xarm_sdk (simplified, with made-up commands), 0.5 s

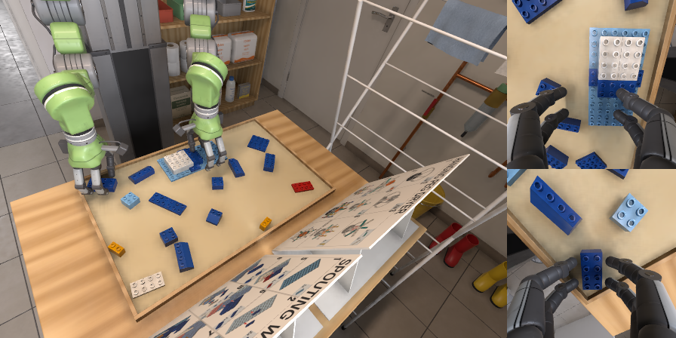R 376 -265 872, 0 1 -100, 84 -55 -1, 41, tips 18 -28 146, 18 29 147, -18 29 147, -18 -29 147. L 446 7 899, 0 0 -100, -100 1 0, 72, tips 19 44 147, 18 -44 147, -18 -44 146, -18 44 146. Base. Camera 933 -294 1448, -48 51 -71, 61 78 15
right.set_servo_cartesian([376.3, -265.2, 871.8, -179.7, -0.2, 56.7])
right.set_gripper_position(277)
right.move_thumb(18.4, -28.4, 146.4)
right.move_index(18.4, 28.8, 146.5)
right.move_middle(-18.4, 28.7, 146.6)
right.move_ring(-18.4, -28.9, 146.7)
left.set_servo_cartesian([445.8, 6.5, 898.8, -179.9, 0.1, -90.4])
left.set_gripper_position(487)
left.move_thumb(18.5, 43.8, 146.7)
left.move_index(18.4, -44.5, 146.7)
left.move_middle(-18.4, -43.6, 146.5)
left.move_ring(-18.4, 43.6, 146.4)
base.move(0.0, 0.0, 0.0)

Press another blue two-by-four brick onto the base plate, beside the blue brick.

right.set_servo_cartesian([376.0, -264.7, 870.2, -179.7, -0.2, 56.7])
right.set_gripper_position(186)
right.move_thumb(18.4, -21.4, 146.3)
right.move_index(18.4, 20.6, 146.5)
right.move_middle(-18.4, 20.6, 146.6)
right.move_ring(-18.4, -20.8, 146.7)
left.set_servo_cartesian([481.0, 39.7, 906.5, -180.0, 0.1, -93.7])
left.set_gripper_position(472)
left.move_thumb(18.5, 43.6, 146.4)
left.move_index(18.4, -43.0, 146.7)
left.move_middle(-18.4, -43.4, 146.3)
left.move_ring(-18.4, 42.6, 146.4)
base.move(0.1, 0.0, 0.0)
